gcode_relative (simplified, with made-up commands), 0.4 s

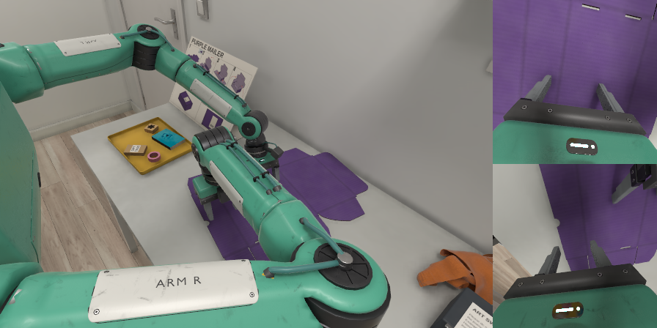R 481 -13 89, 7 0 -100, 100 -1 7, 60. L 644 58 17, 0 -35 -94, -100 1 0, 92. Base. Camera 294 -460 660, 37 66 -65, 88 -47 2

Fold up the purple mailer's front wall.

T1 G91 G1 X-13.9 Y-0.4 Z-53.3
T2 G91 G1 X0.0 Y0.0 Z0.0 A0.0 B0.0 C0.0 S92.0
